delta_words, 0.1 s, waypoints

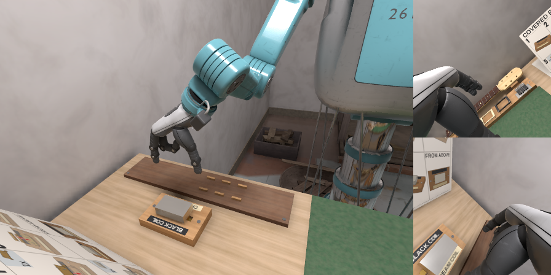R -84 272 388, 0 100 1, -91 0 42, 61, tips 15 -5 124, 15 99 125, 7 43 74. L 295 -4 180, 0 100 0, 45 0 90, 96, tips 15 12 123, 21 -106 124, 4 -106 125. Base. Camera 414, -3 48 87, 100 7 0

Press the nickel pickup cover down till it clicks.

done
